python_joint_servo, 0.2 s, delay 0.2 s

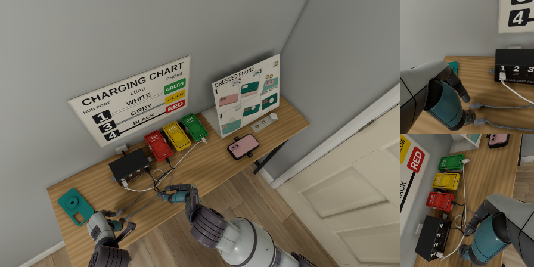R joints 28 14 -27 120 2 -90 138, 676 -54 145, 66 59 -46, 23 -75 -62, 12, tips 21 36 153, 23 81 155, 8 54 93. L joints 45 39 -49 108 17 -74 89, 714 144 54, 18 -32 -93, -87 -49 0, 8, tips 22 -38 153, 23 -78 155, 9 -55 93. Torso joints 549. Base. Camera 476 12 926, 38 -35 -86, -56 -83 9
right.servo_j([0.488, 0.251, -0.469, 2.092, 0.030, -1.577, 2.407])
right.gripper.move(0.012)
right.move_thumb(0.021, 0.036, 0.153)
right.move_index(0.023, 0.081, 0.155)
right.move_middle(0.008, 0.054, 0.093)
left.servo_j([0.791, 0.684, -0.861, 1.878, 0.296, -1.286, 1.550])
left.gripper.move(0.008)
left.move_thumb(0.022, -0.038, 0.153)
left.move_index(0.023, -0.078, 0.155)
left.move_middle(0.009, -0.055, 0.093)
torso.move(0.549)
base.move(0.000, 0.000, 0.000)

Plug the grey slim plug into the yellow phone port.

right.servo_j([0.489, 0.251, -0.468, 2.092, 0.031, -1.577, 2.406])
right.gripper.move(0.011)
right.move_index(0.023, 0.081, 0.154)
left.servo_j([0.798, 0.660, -0.881, 1.802, 0.277, -1.225, 1.545])
left.gripper.move(0.009)
left.move_thumb(0.021, -0.037, 0.153)
